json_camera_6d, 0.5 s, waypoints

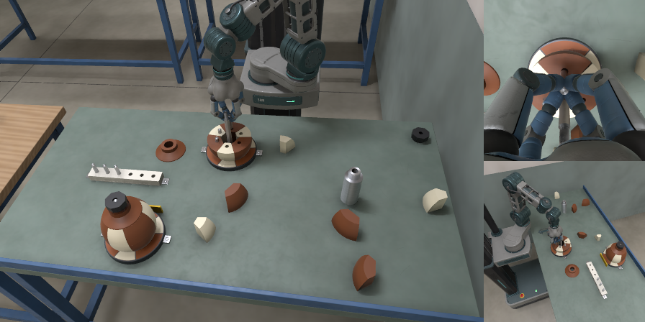R -40 -150 1222, 8 67 74, 59 57 -57, 7, tips 0 -13 157, 12 0 157, 0 13 157, -13 0 156. Base. Camera 1785, -9 -66 -74
{"arm": {"position": [-0.040, -0.150, 1.222], "rotation": [0.803, -0.484, 0.347, 0.590, 0.568, -0.573], "gripper": 0.007, "thumb": [0.000, -0.013, 0.157], "index": [0.012, 0.000, 0.157], "middle": [0.000, 0.013, 0.157], "ring": [-0.013, 0.000, 0.156]}, "base": [0.000, 0.000, 0.000]}

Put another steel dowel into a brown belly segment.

{"arm": {"position": [-0.039, -0.141, 1.232], "rotation": [0.809, -0.478, 0.341, 0.582, 0.573, -0.578], "gripper": 0.000, "thumb": [0.000, -0.004, 0.152], "index": [-0.002, 0.000, 0.149], "middle": [0.000, -0.001, 0.149], "ring": [0.000, 0.000, 0.149]}, "base": [0.000, 0.000, -0.001]}
